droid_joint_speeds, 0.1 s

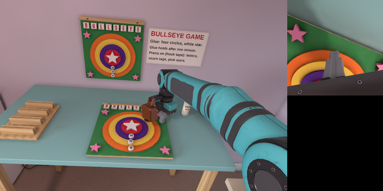R joints -26 -5 112 0 74 -116, 537 229 61, -1 0 -100, -61 -79 1, 0. Camera -145 188 600, 84 18 -52, 25 -96 8

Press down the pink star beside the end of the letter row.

[0.06, 0.36, -0.33, 0.00, -0.04, -0.06, 1.00]
